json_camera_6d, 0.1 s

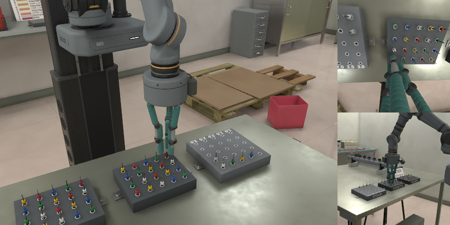R -5 89 756, 1 89 46, -29 45 -85, 15. Camera 484, -1 -89 -46
{"arm": {"position": [-0.005, 0.089, 0.756], "rotation": [0.958, 0.122, -0.260, -0.287, 0.446, -0.848], "gripper": 0.015}}

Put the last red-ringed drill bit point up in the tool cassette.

{"arm": {"position": [-0.008, 0.056, 0.743], "rotation": [0.958, 0.122, -0.258, -0.285, 0.447, -0.848], "gripper": 0.015}}
